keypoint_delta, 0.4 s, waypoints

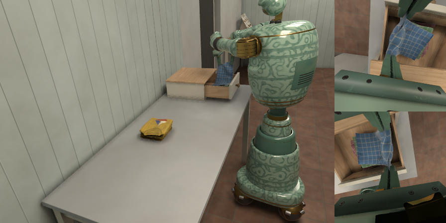R 457 558 1936, -14 99 6, 46 1 89, 3. L 371 569 1989, 11 99 -5, -48 1 -87, 2. Base. Camera 1558, -4 43 90, 100 9 0

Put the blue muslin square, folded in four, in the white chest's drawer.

R497525489504500513503499504 L503524496501502512498501503 B500500500
